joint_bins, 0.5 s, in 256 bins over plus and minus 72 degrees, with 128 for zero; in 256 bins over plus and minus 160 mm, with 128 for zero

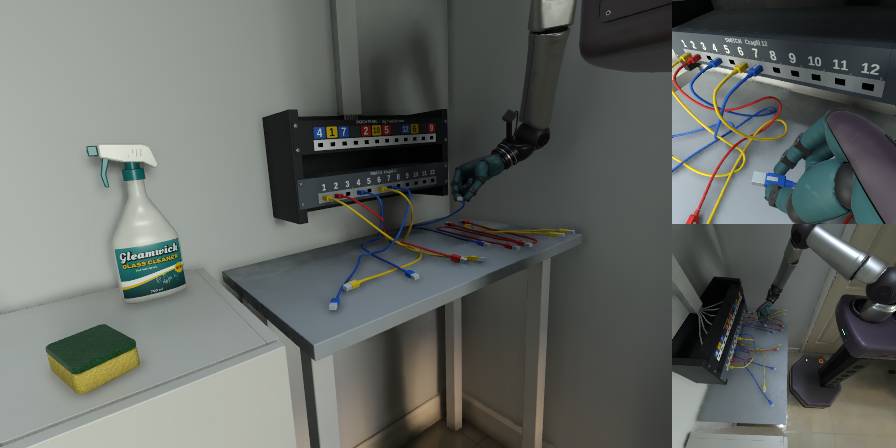R joints 37 80 -5 75 -110 -67 87, 503 -137 899, -20 69 -69, 96 28 -1, 2, tips 16 35 125, 16 59 126, 7 45 63, -10 43 56, -22 42 51. Torso joints 871. Base. Camera -43 588 1031, 82 -53 -20, -56 -83 -8

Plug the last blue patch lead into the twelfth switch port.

143 120 143 158 174 148 108 0 128 128 128 128 128 128 128 128 128 128 128 128 128 128 128 128 128 128 128
